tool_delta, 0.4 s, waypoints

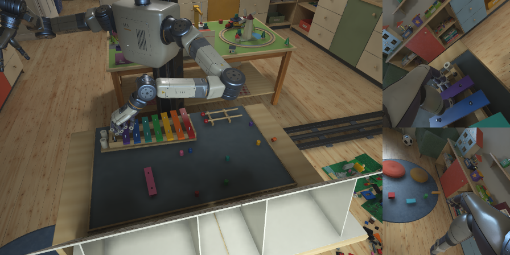R -736 468 935, 0 100 0, -48 0 -88, 96, tips 15 -12 123, 21 106 124, 4 106 125, -13 107 122, -28 104 102. L -265 655 720, -1 100 0, 97 1 24, 20, tips 15 -29 124, 23 -64 125, 6 -64 125, -10 -43 56, -22 -42 51. Base. Camera 720, 0 66 75, 100 0 0

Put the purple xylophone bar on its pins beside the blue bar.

R500500500 L500500501500500500507t500503500i500497500m500497500r500500500l500500500 B500500500
